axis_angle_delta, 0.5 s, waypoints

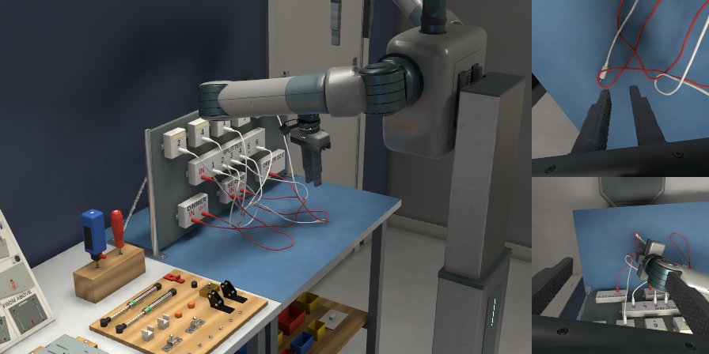R 342 -107 1467, 1 0 -100, 18 98 0, 128. L 412 -27 1035, -4 -12 -99, 96 -28 0, 26. Base. Camera -655 1761 1909, 53 -76 -38, -82 -57 -1

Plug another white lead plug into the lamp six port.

right position: 0.0 0.0 0.0
left position: -3.2 0.8 -6.9; rotation: 0.13 -0.06 -0.99 27.5
base: 0.0 0.0 0.0
